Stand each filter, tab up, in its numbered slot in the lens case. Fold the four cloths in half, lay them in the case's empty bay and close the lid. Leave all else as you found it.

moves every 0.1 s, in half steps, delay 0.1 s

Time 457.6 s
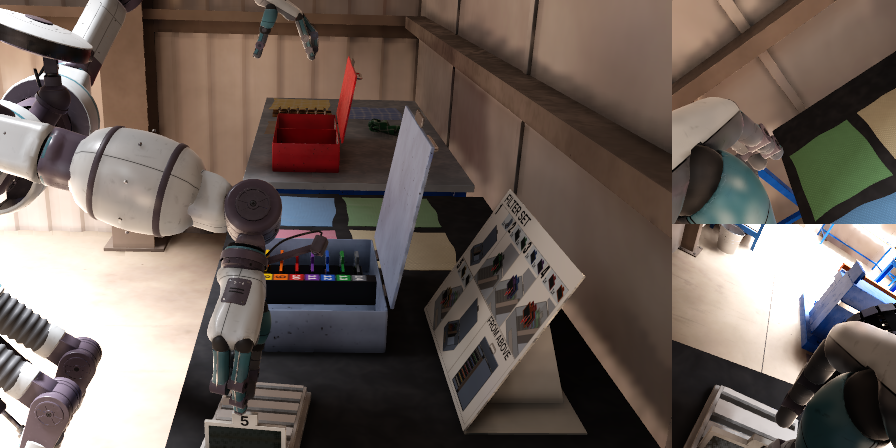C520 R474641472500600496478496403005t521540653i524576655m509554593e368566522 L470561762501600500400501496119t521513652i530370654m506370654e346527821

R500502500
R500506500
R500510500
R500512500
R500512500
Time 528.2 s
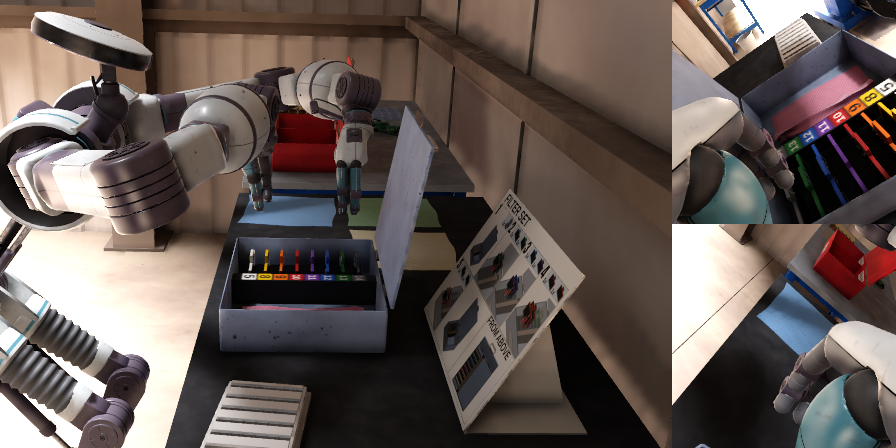C520 R465626650512599500497500600042t521527653i530589655m506589655e438578514 L512627651500600499496501600042t521473653i530411655m506410655e462589774

R501502589503502492500 L501502589e461514560
R511506588501500492500 L513504588e463514552
R524508586501500492500 L526508584e473516537
R543510576 L545510574500502500500e485514520
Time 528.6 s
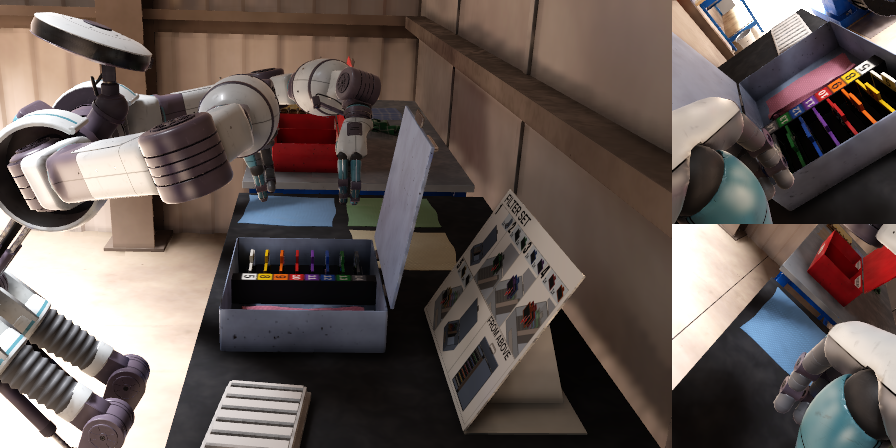C520 R467627668517599500497501600042t521527653i530589655m506589655e452572529 L515628669500600499496501600042t521473653i530411655m506410655e454592785

R561514562502500496500 L561518562e497514506
R575518545 L575518543
R583520532e532518538 L583520528
R588520523e527522529 L587522517
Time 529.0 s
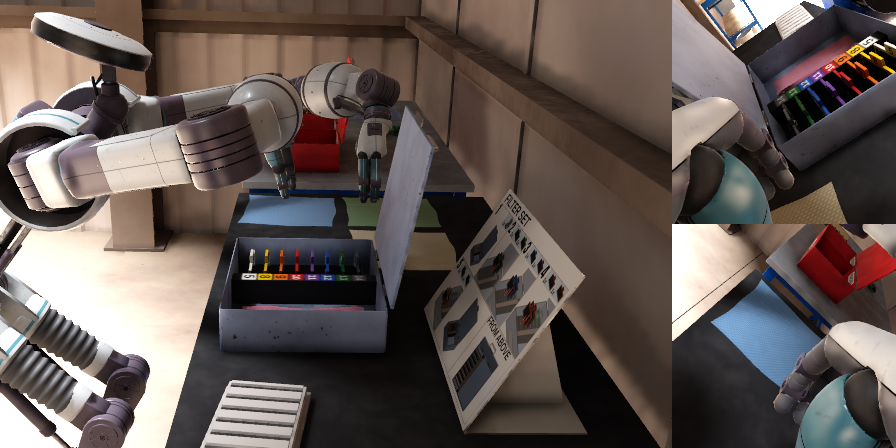C520 R479630678518598500497500600042t521527653i530589655m506589655e459572538 L527631679499600499497501600042t521473653i530411655m506410655e454595786

R589520517e523522525 L587522513
R589522515e523526525 L588520509
R589522513e523526527 L588520509
R589522513e523528527 L590522509
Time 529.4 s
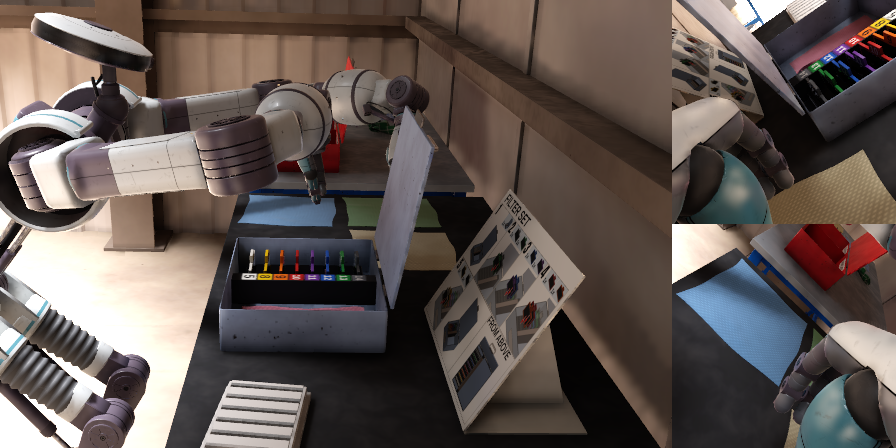C520 R497634682518598501497500600042t521527653i530589655m506589655e465577545 L545635682499600499497501600042t521473653i530411655m506410655e461598777

R587520515e522522531 L588522509
R579520514e522522533 L580522508
R569518512e519520528 L570520506
R553520509e514520520 L556520505
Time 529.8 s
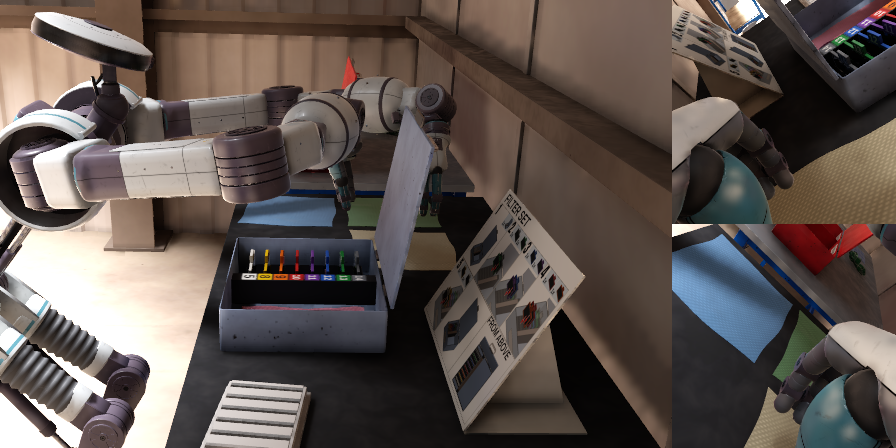C520 R516639685518598501497500600042t521527653i530589655m506589655e471583553 L564640685499600499497501600042t521473653i530411655m506410655e470600760

R542522505e512520516 L542524503
R532522504e508516513 L532522502
R524524505e507512511 L524522501
R518530504e505514507 L518530500
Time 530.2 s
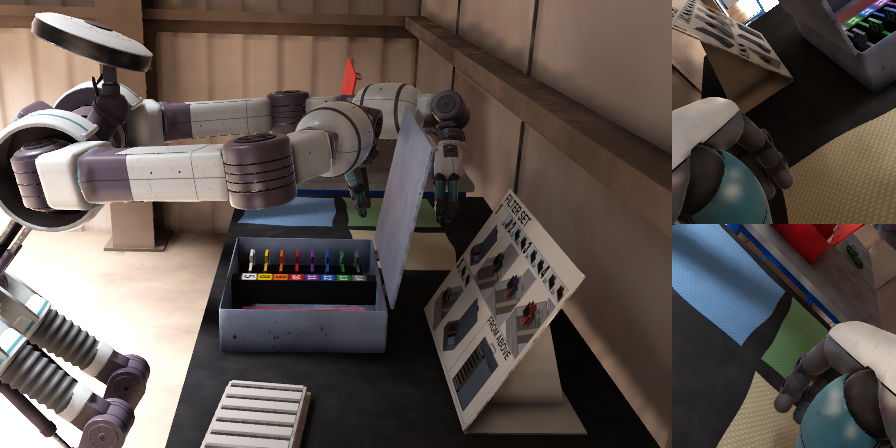C520 R524644686518598501497500600042t521527653i530589655m506589655e473587556 L571645685499600499497501600042t521473653i530411655m506410655e473602753

R514530502 L516530502
R510532501 L512532501
R508532501 L508532499
R504532500 L504532500
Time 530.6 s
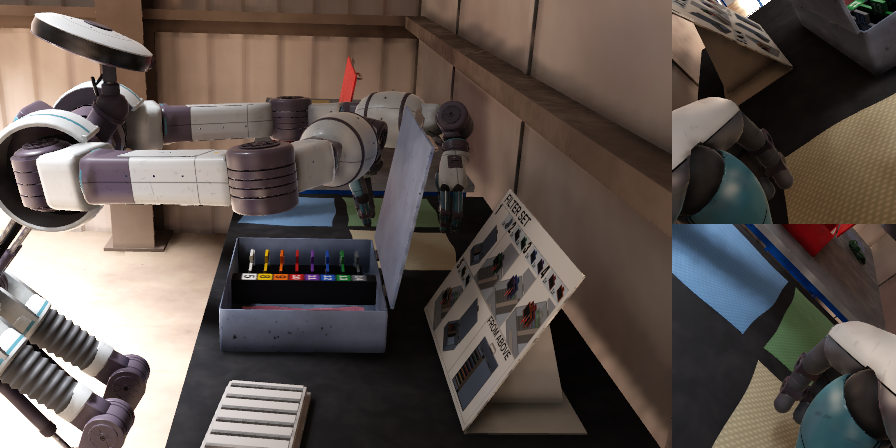C520 R526650686518598501497500600042t521527653i530589655m506589655e474590557 L574652685499600500497500600042t521473653i530411655m506410655e474605750

R502534500 L500534500
R502534500e502516500 L500534500
R500534500e500512498 L500534500
R500530500e500510498 L500532500
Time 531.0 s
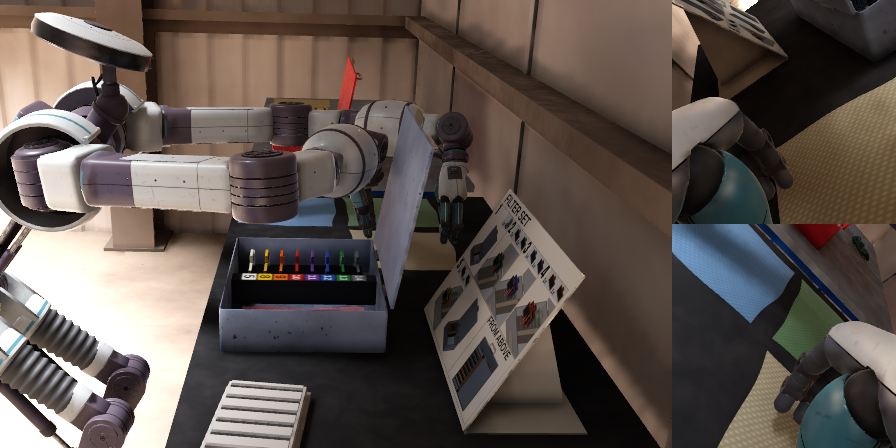C520 R527657686519598500497500600042t521527653i530589655m506589655e474593557 L574658685500600500497500600042t521473653i530411655m506410655e474608750

R498526500e500510498 L500526500
R500516500e500510498 L500516500
Re500502500
hold
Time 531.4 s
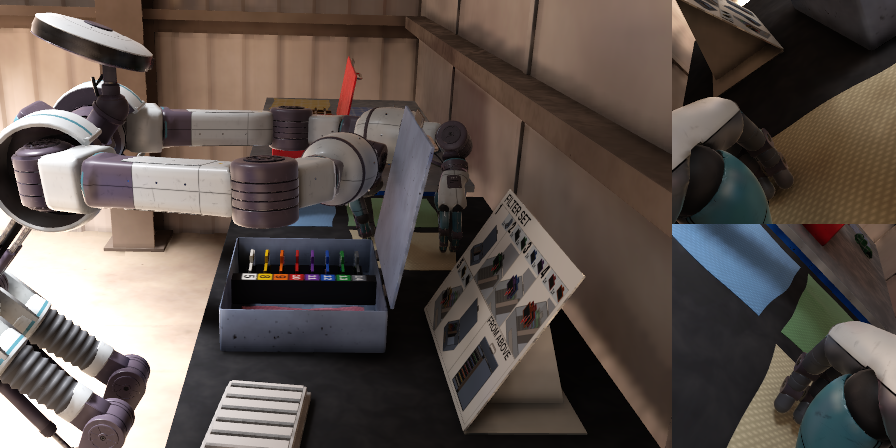C520 R527661686519598501497500600042t521527653i530589655m506589655e475595557 L574662685499600500497500600042t521473653i530411655m506410655e474611750

hold
hold
hold
R500504500 L500502502
R500508500 L500504502
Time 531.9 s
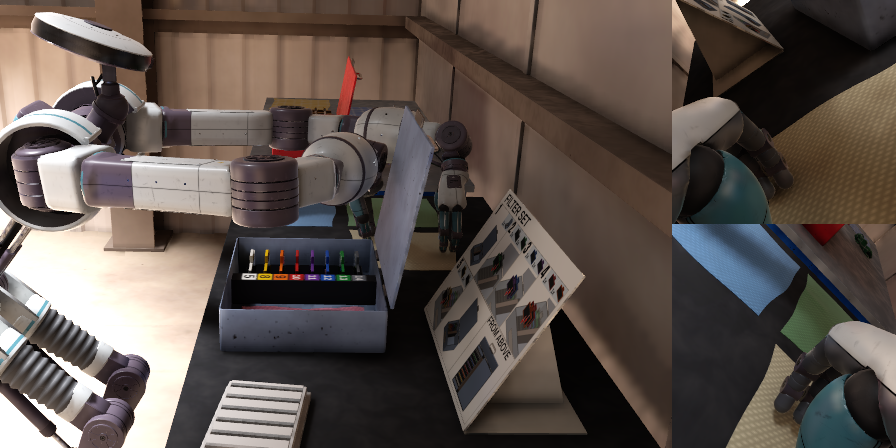C520 R527661686519598501497500600042t521527653i530589655m506589655e475595557 L574662685500600500497500600042t521473653i530411655m506410655e474611750

R500512500 L500506504
R500510500 L502508502
R500510498500498500500 L502508502
R498510498 L500508502
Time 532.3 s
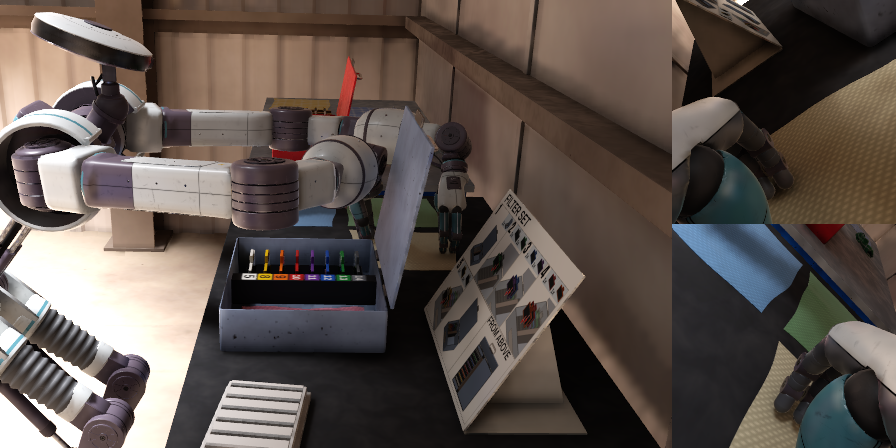C520 R526663686519598501497500600042t521527653i530589655m506589655e475597557 L574664686500600500497500600042t521473653i530411655m506410655e474612750

hold
hold
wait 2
R502504500 L500502500
R502506500 L500506500
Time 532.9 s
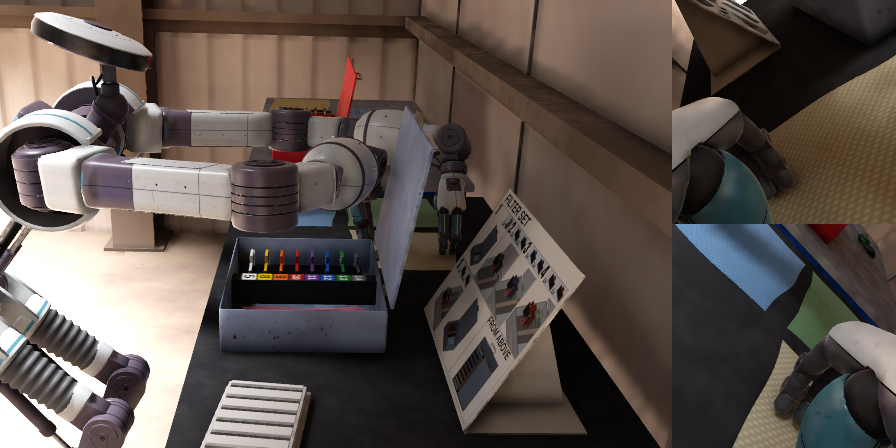C520 R526664686519598501496500600042t521527653i530589655m506589655e475597557 L574664686500600500497500600042t521473653i530411655m506410655e474612750

R502508500 L500508500
L500508500
R502506500
R502508500500500500500
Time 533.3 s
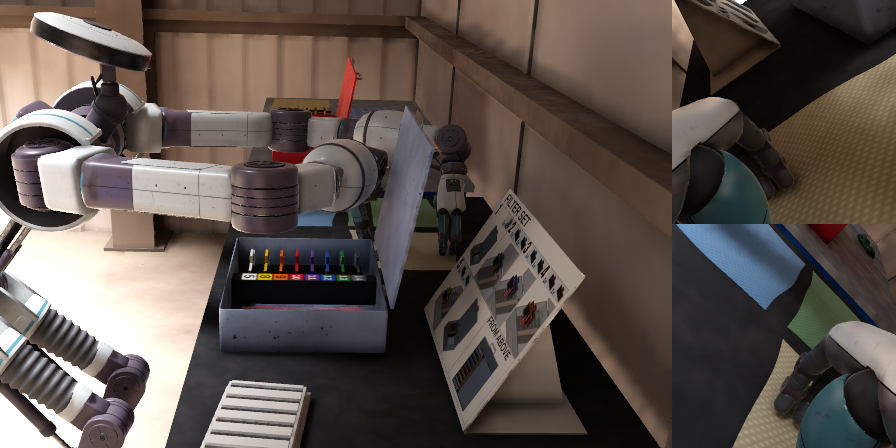C520 R526665686519598501497500600042t521527653i530589655m506589655e475598557 L574665686500600500497500600042t521473653i530411655m506411654e474612750

Lt501500500
L500510500
Ri500502500
hold
L502508500
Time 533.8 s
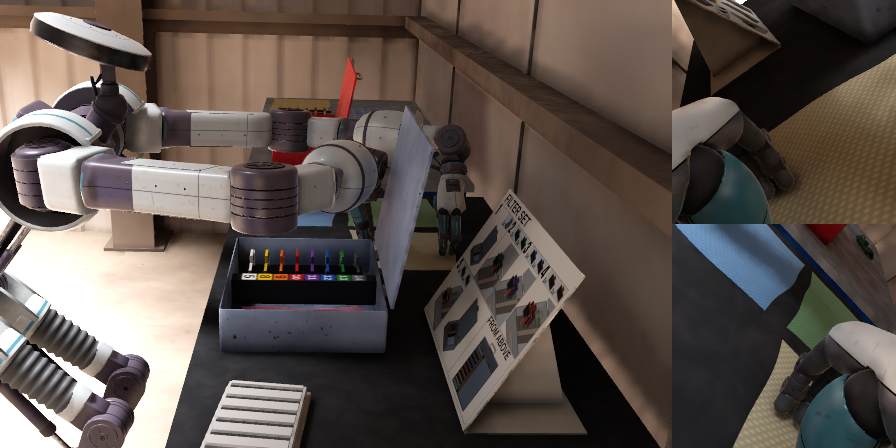C520 R526665686519598502496499600042t521527653i530588654m506589655e475598557 L574665686500600500497500600042t521473653i530411655m506411654e474613750

hold
Ri499502501
Lt501500500i500499499
Rt500502500i500501501m500498500 Lt501498500i500502500m500502500
Ri501500500m500499500 Lt501497500i500502500m500501500
Rt500507499i500496499m500497499 Lt501491498i500506499m500502499
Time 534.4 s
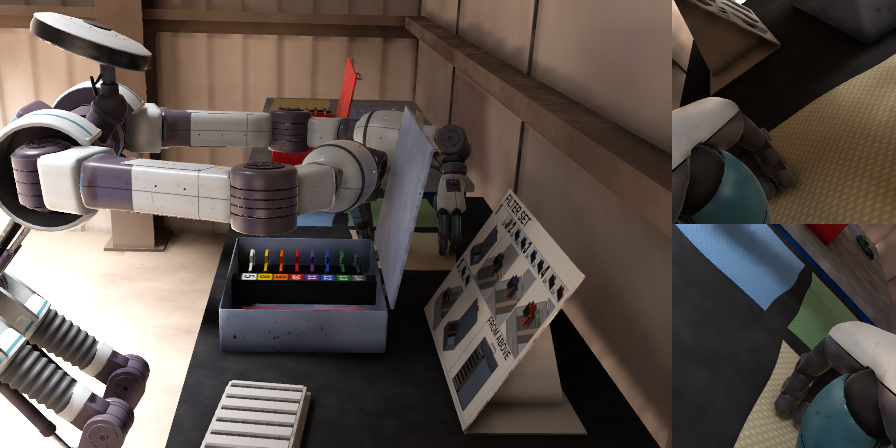C520 R526665686519598502496499600040t522528653i530588655m506588655e475598557 L574665686500600500497500600042t521473653i530412655m506411654e474612750

Rt501511498i500493499m500496499 L500510502t501484497i500510498m500505499
Rt501514497i500490498m500495498 Lt502478495i500513497m500507498
Rt501518495i500486497m500493498 Lt502475493i500516496m500511498
Rt501512497 Lt502483495
